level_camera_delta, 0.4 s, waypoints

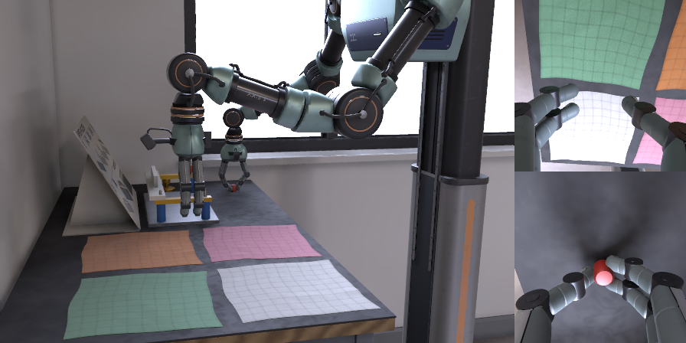R -76 406 1797, 0 100 0, -98 0 -21, 8, tips 0 -13 144, 12 14 146, -12 12 146. L -124 249 956, -1 100 0, -27 0 96, 45, tips 0 32 145, 12 -31 147, -12 -30 146. Base. Camera 426, 0 19 98, 100 -1 0

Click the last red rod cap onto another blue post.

R499467497500500500492t500520490i500482492m500484493 L500500500500500500501t500500500i500500500m500500500 B500500500
